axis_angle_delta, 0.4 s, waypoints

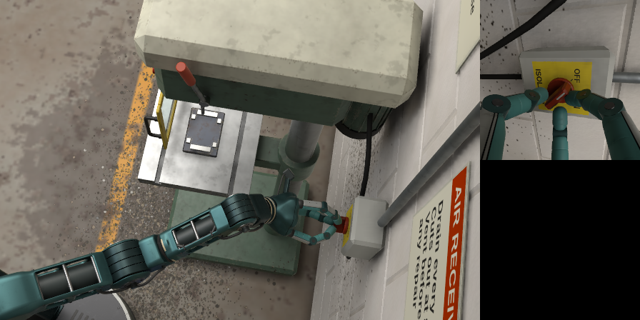R 639 540 1257, 92 30 -25, 36 -45 81, 17, tips 0 -26 153, 14 8 153, -8 5 148. Camera 595 88 2753, -13 31 -94, 89 46 3

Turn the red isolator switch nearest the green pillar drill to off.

position: -4.4 -1.0 -0.2; rotation: -0.62 0.14 0.77 0.4; gripper: 6.4; thumb: 0.0 -1.3 0.0; index: 2.3 1.3 -0.1; middle: -2.4 1.4 0.5
